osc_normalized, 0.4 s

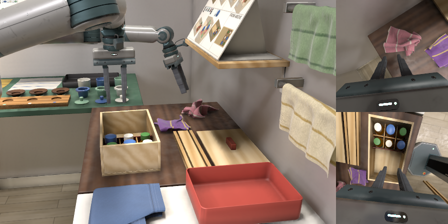R 512 -48 179, 0 0 -100, -100 0 0, 39. L 834 322 85, 33 -16 -93, -44 -90 0, 39. Base. Camera 476 -1122 532, 18 92 -35, 98 -19 0

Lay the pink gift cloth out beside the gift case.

[0.000, 0.000, 0.000, 0.000, 0.000, 0.000, 0.39, 0.046, 0.012, -0.017, 0.009, 0.000, -0.012, 0.39, 0.000, 0.000, 0.000]
